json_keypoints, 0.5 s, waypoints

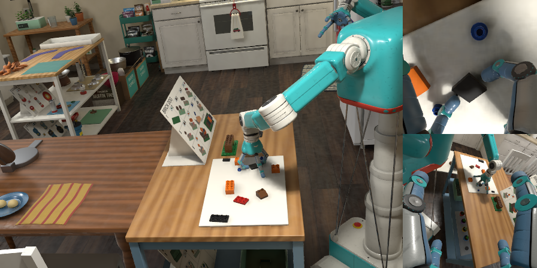R 326 -53 418, -31 82 -48, 94 20 -27, 126, tips 0 -73 123, 72 0 123, 0 72 123, -72 0 123. L 274 501 9, 0 1 -100, -32 -95 -1, 42, tips 0 28 111, 96 0 108, 0 -28 111, -92 0 112. Base. Camera -861 1404 912, 77 -46 -45, -57 -81 -14
{"right": {"points": [363.8, -151.6, 475.6, 257.4, -67.8, 438.0, 395.0, -38.3, 398.6], "thumb": [0.0, -72.6, 123.2], "index": [72.4, 0.0, 123.3], "middle": [0.0, 72.4, 123.3], "ring": [-72.4, 0.0, 123.3]}, "left": {"points": [274.0, 500.7, 129.2, 264.3, 472.0, 9.1, 283.9, 530.9, 9.4], "thumb": [0.0, 27.6, 111.3], "index": [96.2, 0.0, 108.2], "middle": [0.0, -27.9, 111.0], "ring": [-92.3, 0.0, 112.0]}, "base": [0.0, 0.0, 0.000]}

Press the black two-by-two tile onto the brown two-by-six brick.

{"right": {"points": [363.6, -151.6, 475.6, 257.3, -67.8, 437.9, 394.9, -38.3, 398.7]}, "left": {"points": [274.7, 502.1, 129.9, 268.1, 482.6, 9.8, 281.6, 523.1, 10.1], "thumb": [0.0, 19.3, 110.9], "index": [95.8, 0.0, 108.6], "middle": [0.0, -17.6, 110.7], "ring": [-96.2, 0.0, 108.0]}, "base": [-0.2, 0.0, 0.000]}
